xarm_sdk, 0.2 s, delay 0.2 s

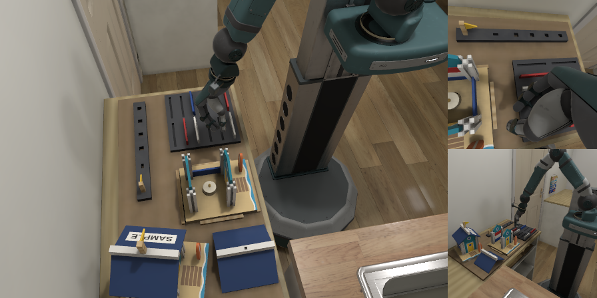R 163 -447 1009, 47 24 -85, -57 -65 -50, 14, tips 15 32 125, 21 61 125, 4 61 126. Base. Camera 716 -543 1741, -54 11 -83, 19 98 1
arm.set_servo_cartesian([162.5, -446.9, 1009.3, -149.7, -9.8, -47.1])
arm.set_gripper_position(122)
arm.move_thumb(15.4, 32.2, 124.6)
arm.move_index(20.7, 60.8, 124.8)
arm.move_middle(4.3, 61.3, 125.5)
base.move(0.0, 0.0, 0.0)

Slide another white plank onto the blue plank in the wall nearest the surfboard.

arm.set_servo_cartesian([133.4, -426.6, 988.0, -158.3, -11.3, -30.3])
arm.set_gripper_position(120)
arm.move_thumb(15.2, 32.4, 124.5)
arm.move_index(20.7, 60.9, 125.3)
arm.move_middle(4.2, 61.6, 125.2)
